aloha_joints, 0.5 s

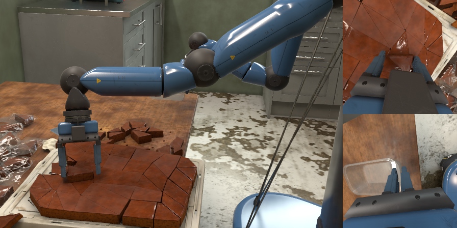R joints 10 2 114 -13 -101 -102, 473 -332 81, 22 -26 -94, -97 0 -22, 12. L joints 12 50 41 -20 -93 97, 657 417 92, -12 32 -94, 94 34 -1, 73. Torso joints 481. Camera 323 1300 609, 12 -92 -36, -99 -13 3
[0.212, 0.867, 0.707, -0.346, -1.625, 1.696, 0.78, 0.170, 0.032, 1.998, -0.221, -1.760, -1.784, 0.13, 0.481]

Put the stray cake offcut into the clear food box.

[0.216, 0.876, 0.665, -0.347, -1.594, 1.704, 0.71, 0.170, 0.031, 1.999, -0.220, -1.759, -1.784, 0.10, 0.481]
